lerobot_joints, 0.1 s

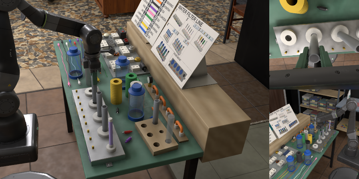R joints -20 19 97 0 64 15, 453 72 173, 1 0 -100, 8 -100 0, 24. Torso joints 395. Base. Camera 330 -1166 957, 21 80 -56, 97 -23 2
{"j1.pos": -19.6, "j2.pos": 18.6, "j3.pos": 97.2, "j4.pos": 0.2, "j5.pos": 63.7, "j6.pos": 15.0, "grip.pos": 22, "t1.pos": 395.3, "forward.pos": 0.0, "left.pos": 0.0, "turn_left.pos": 0.0}

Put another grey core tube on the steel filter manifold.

{"j1.pos": -19.7, "j2.pos": 19.1, "j3.pos": 97.7, "j4.pos": 0.2, "j5.pos": 62.7, "j6.pos": 15.2, "grip.pos": 17, "t1.pos": 395.3, "forward.pos": -0.2, "left.pos": -0.2, "turn_left.pos": 0.0}
